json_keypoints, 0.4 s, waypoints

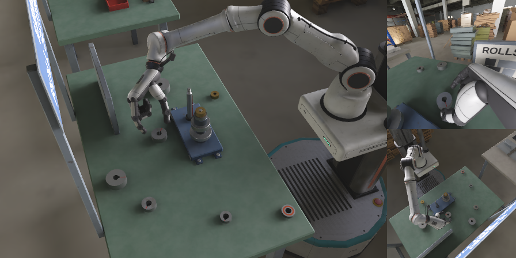R 761 -139 49, -12 63 -77, 98 18 -1, 45, tips 21 21 177, 21 112 178, 9 62 106, -14 57 94, -30 56 85. Base. Camera 934 808 1111, -21 -62 -76, -94 34 -2
{"arm": {"points": [775.7, -214.2, 140.7, 729.3, -144.4, 48.9, 793.1, -132.8, 48.4], "thumb": [21.3, 20.8, 176.5], "index": [21.2, 112.2, 177.7], "middle": [8.7, 61.7, 105.5], "ring": [-14.3, 57.0, 93.7], "little": [-30.4, 55.5, 84.7]}, "base": [0.0, 0.0, 0.000]}

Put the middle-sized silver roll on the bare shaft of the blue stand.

{"arm": {"points": [770.5, -191.1, 117.0, 724.5, -121.3, 24.9, 788.8, -110.2, 24.3], "thumb": [21.2, 20.4, 176.6], "index": [21.6, 112.9, 178.1], "middle": [8.6, 61.1, 105.5], "ring": [-14.3, 56.6, 93.8], "little": [-30.1, 55.0, 84.7]}, "base": [-0.1, 0.4, 0.000]}
